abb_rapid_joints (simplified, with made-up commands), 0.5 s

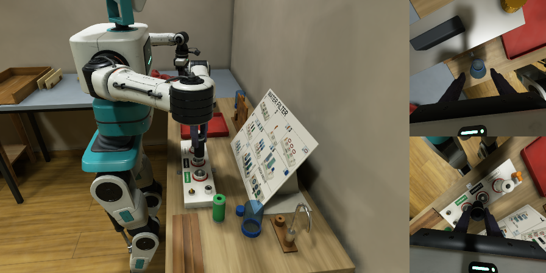R joints 95 46 -98 134 -90 85 -49, 313 -154 146, 0 -1 -100, 69 73 -1, 37. L joints 120 108 -120 130 -98 95 11, 267 437 131, 0 0 -100, -23 -97 0, 76. Torso joints 392. Base. Camera 260 -941 648, 8 85 -52, 100 -9 0
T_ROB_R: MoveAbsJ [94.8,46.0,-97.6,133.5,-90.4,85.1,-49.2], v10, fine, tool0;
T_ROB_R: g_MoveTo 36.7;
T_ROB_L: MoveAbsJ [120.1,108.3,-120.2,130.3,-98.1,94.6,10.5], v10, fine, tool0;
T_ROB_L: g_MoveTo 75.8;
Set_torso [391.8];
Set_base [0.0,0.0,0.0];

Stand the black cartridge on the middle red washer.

T_ROB_R: MoveAbsJ [93.6,40.3,-99.1,132.3,-92.5,82.8,-44.1], v80, fine, tool0;
T_ROB_R: g_MoveTo 30.5;
T_ROB_L: MoveAbsJ [120.1,108.4,-120.2,130.3,-98.0,94.5,10.4], v10, fine, tool0;
